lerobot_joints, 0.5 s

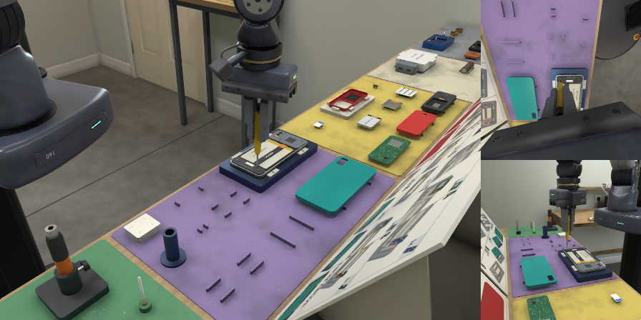R joints -15 42 88 0 50 -73, 504 115 105, 0 0 -100, -100 4 0, 11. Torso joints 545. Base. Camera 713 -456 449, -33 77 -55, 92 38 -1
{"j1.pos": -14.5, "j2.pos": 42.0, "j3.pos": 88.3, "j4.pos": -0.1, "j5.pos": 49.6, "j6.pos": -73.2, "grip.pos": 10, "t1.pos": 545.2, "forward.pos": 0.0, "left.pos": 0.0, "turn_left.pos": 0.0}

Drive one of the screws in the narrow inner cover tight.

{"j1.pos": -14.5, "j2.pos": 42.0, "j3.pos": 88.3, "j4.pos": -0.2, "j5.pos": 49.7, "j6.pos": -132.9, "grip.pos": 0, "t1.pos": 545.2, "forward.pos": -0.1, "left.pos": -0.2, "turn_left.pos": 0.0}
